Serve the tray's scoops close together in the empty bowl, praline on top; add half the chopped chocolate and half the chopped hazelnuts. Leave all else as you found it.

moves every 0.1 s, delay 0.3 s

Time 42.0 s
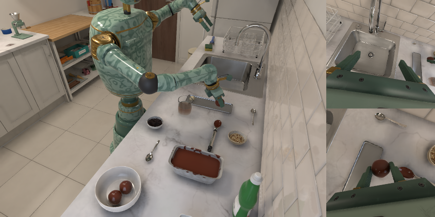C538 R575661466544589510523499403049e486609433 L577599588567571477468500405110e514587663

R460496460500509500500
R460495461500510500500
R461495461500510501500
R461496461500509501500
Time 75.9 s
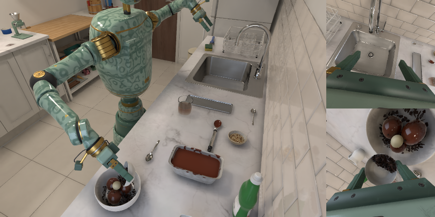C538 R472654352563573474461559571084e386601418 L577599588567571477468500405110e514587663

R504499501497500518500
R504499505496500518500
R504499512496500517500
R505499527497500515500
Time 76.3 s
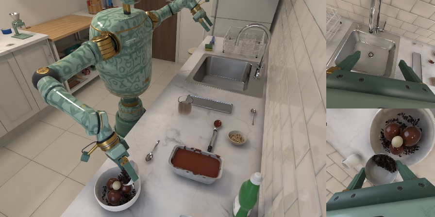C538 R474654353542586471446549568084e393595414 L577599588567571477468500405110e514587663

R507499540498500513500
R508499549498500512500
R509500552498500512500
R509500553499500512500
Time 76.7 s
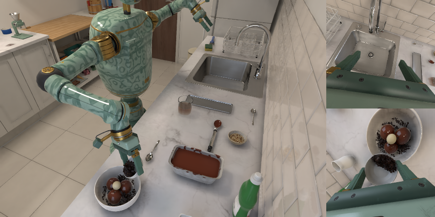C538 R476653361520592466436539566084e399593411 L577599588567571477468500405110e514587663

R509500554499500512500
R509500554499500512500e532494490
R509500554499500512500e539490491
R509499553499500512500
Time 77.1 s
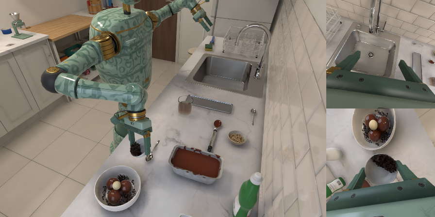C538 R480653383503593463430529565084e404592409 L577599588567571477468500405110e514587663

R509501554499500512500
R509504554499500512500
R508507552499500512500
R508512551499500512500
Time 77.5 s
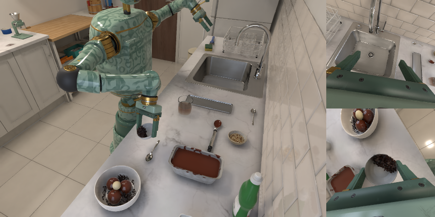C538 R484653406487591460426518565084e420589405 L577599589567571477468500405110e514587663

R508516549499500512500
R507520544499500510500
R506523537500500508500
R503526524500500505500
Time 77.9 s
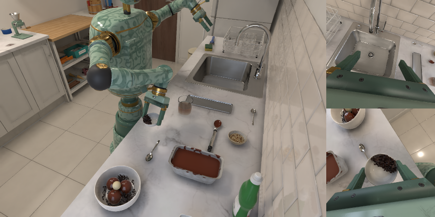C538 R487657428472586457424508564084e446588407 L577599589567571477468500405110e514587663

R501528512500500503500
R500525504
R500519501501499500500
R499512500
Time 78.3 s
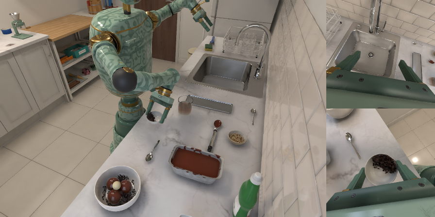C538 R490668442463582455424501565084e465595414 L577599589567571477468500405110e514587663

R499507500500500500520
hold
R500501500
hold
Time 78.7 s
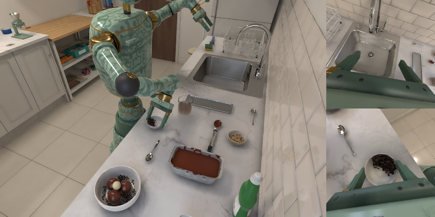C538 R490675442463582456423500564084e467601415 L577599589567571477468500405110e514587663

hold
hold
R501492502
R504484505
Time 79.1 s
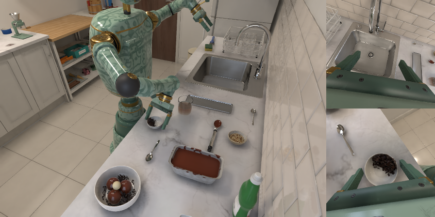C538 R490676442463582456423500564104e467601416 L577599589567571477468500405110e514587663

R507475508500499499500
R510469509
R514471506500496499500e512473506
R518478501499492500500e514473509
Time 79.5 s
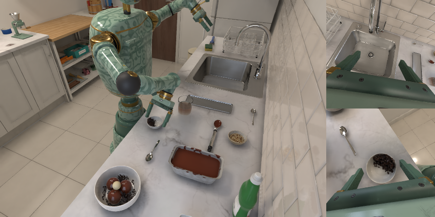C538 R491671444463582456423500564104e468599416 L577599588567571477468500405110e514587663

R522487496499488500500e513479510
R526494492498484500500e511486508
R528497489498482499500e509490507
R530497488498482499500
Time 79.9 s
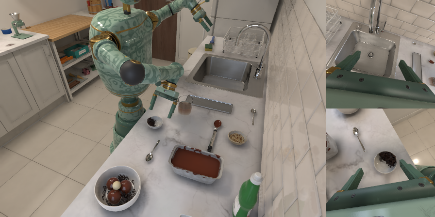C538 R498660445468582452418501557104e473589418 L577599589567571477468500405110e514587663

R529497489498482499500
R529497489498482499500
R529498490498482499500
R530498490498482499500
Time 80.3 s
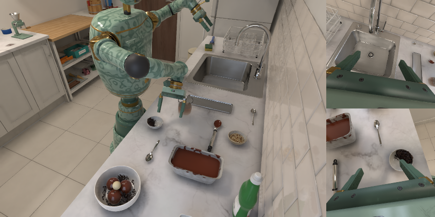C538 R510659441482580443406503533104e477584422 L577599589567571477468500405110e514587663

R529498490498482499500
R529497490498482499500
R529497490498481499500
R529497491498481499500
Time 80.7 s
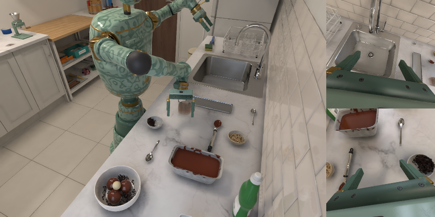C538 R523658436499579439400504507104e479582423 L577599589567571477468500405110e514587663

R529498491498482499500
R529498491498482499500
R528498491498482499500
R529497491498482499500
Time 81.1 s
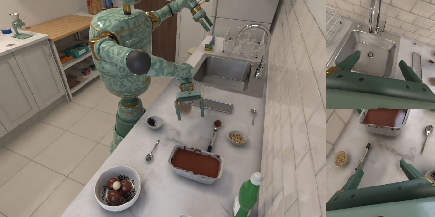C538 R536657432517577439402504479104e478581423 L577599589567571477468500405110e514587663

R529497491499482499500
R529497491499482499500
R528498492498482499500
R528498492498482499500
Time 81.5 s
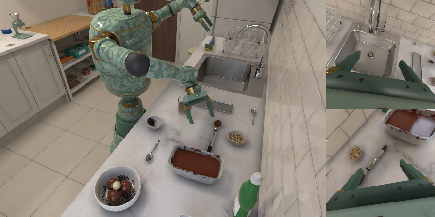C538 R549657428533575443412504454104e477583422 L577599589567571477468500405110e514587663

R528497492498482499500
R528498492499482499500
R528498493499482499500e500505500
R528498493498482499500e503505502
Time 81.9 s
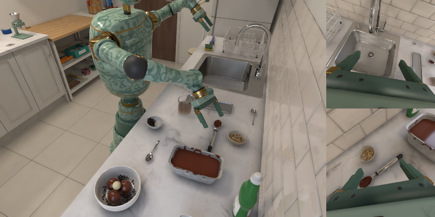C538 R562656424548574452427503431104e476585421 L577599589567571477468500405110e514587663

R528498493498481499500e503507502
R526498493499482499500e503508502
R521497495499486499500e504507503
R514499497499491499500e504507503
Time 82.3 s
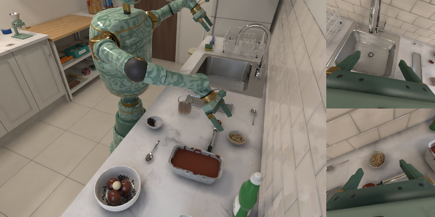C538 R574655421560572465449501414104e477587421 L577599589567571477468500405110e514587663

R507499499500495499500e502505501
R502499499
hold
hold
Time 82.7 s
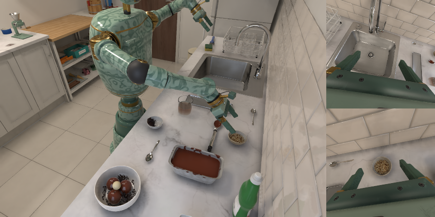C538 R583654419566571475465500406104e478591423 L577599588567571477468500405110e514587663

R500500500
hold
R500501500
R503510500
R507521499
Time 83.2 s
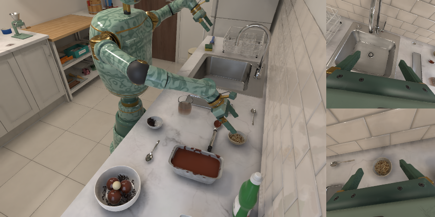C538 R583654419566571476466500406104e478591423 L577599589567571477468500405110e514587663

R511531498
R513534497
R511530497
R509523497499500499500
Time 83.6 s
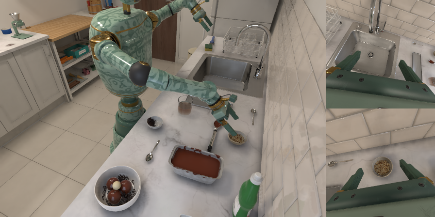C538 R584659419566571476466500406104e480594424 L577599589567571477468500405110e514587663

R506516498
R504511498
R502505499
hold
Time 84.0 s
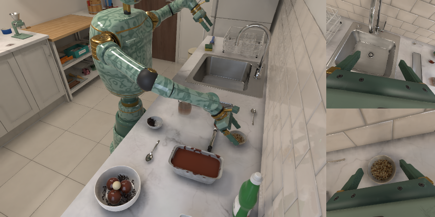C538 R590672418566571476466500406104e486605431 L577599589567571477468500405110e514587663

R500499500
R500500500500500500495
R500500500
R500500500500500500495
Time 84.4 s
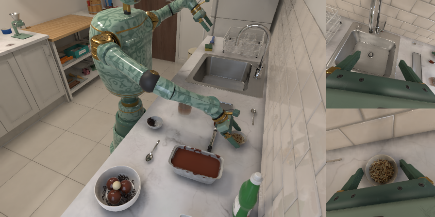C538 R591675417567571476466500406104e487607434 L577599588567571477468500405110e514587663

hold
R499499500500500500495
hold
R500499500500500500495
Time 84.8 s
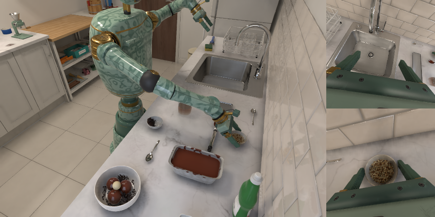C538 R591676417567571476466500406094e488608434 L577599589567571477468500405110e514587663

hold
R500500500500500500495
hold
R499500500500500500495
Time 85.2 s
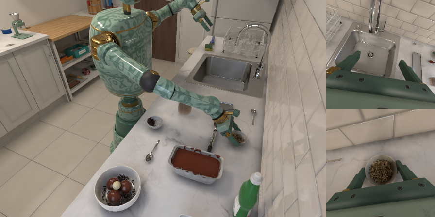C538 R591676417567571476466500406084e488608434 L577599589567571477468500405110e514587663

hold
hold
R499492500
R499484500
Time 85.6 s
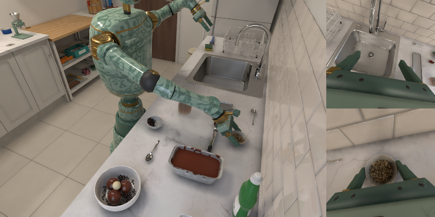C538 R591676417567571476466500406084e488608434 L577599589567571477468500405110e514587663

R500474500
R499468500
R493467497
R486470494e485476482
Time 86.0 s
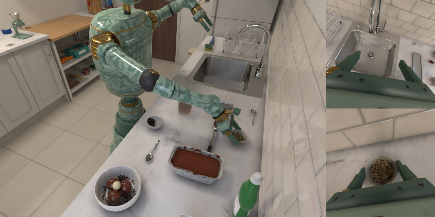C538 R591672417567571476466500406084e487605433 L577599588567571477468500405110e514587663

R474474488e475476475
R463478482e464479470
R455482478e457484469
R452483477e454485472
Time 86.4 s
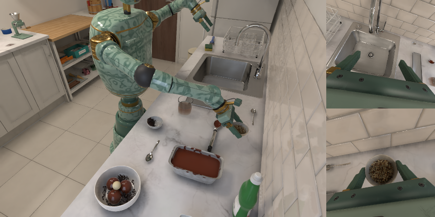C538 R588659416567571476466500406084e483596427 L577599589567571477468500405110e514587663

R450488476
R450490476
R450493476
R450495475
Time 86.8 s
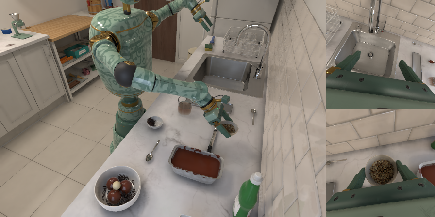C538 R570651407567570476466500406084e465588414 L577599588567571477468500405110e513587663

R450498475
R449500475
R449501474
R449500474
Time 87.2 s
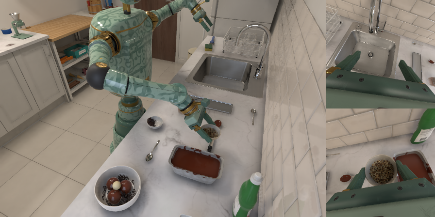C538 R549647396567570476466500406084e443587406 L577599588567571477468500405110e513587663

R449500474
R449500475
R450500475
R450500475
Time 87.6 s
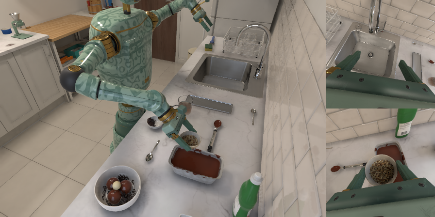C538 R527647385567571476466500406084e420589405 L577599588567571477468500405110e513587663

R449500475e462512516
R449500475e465514517
R450500475e469513517
R450500475500501500500e474510516
